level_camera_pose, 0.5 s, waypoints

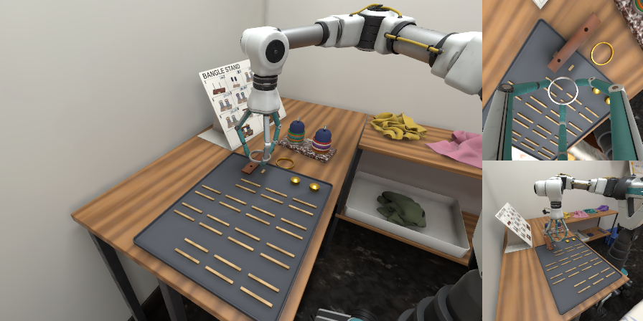R 59 387 593, -1 100 0, 93 0 -36, 60, tips 0 -35 199, 32 18 199, -32 18 199. Camera 485, 1 56 83, 100 -1 0
R515597398499600500593500464060t500500500i500500500m500500500

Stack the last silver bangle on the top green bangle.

R545587442500600500593500464045t500508499i486494497m514494497
